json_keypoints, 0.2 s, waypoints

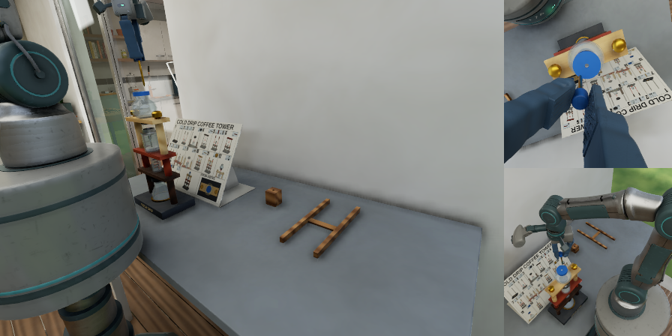R 350 45 501, 5 2 -100, 76 65 5, 16. Base. Camera -195 -686 423, 79 51 -34, 52 -85 -7
{"arm": {"points": [344.9, 42.8, 620.6, 336.7, 33.2, 499.9, 364.1, 56.7, 501.5]}, "base": [0.0, 0.0, 0.000]}

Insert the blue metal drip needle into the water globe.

{"arm": {"points": [338.9, 56.7, 615.6, 332.3, 50.3, 494.9, 356.2, 70.8, 496.6]}}
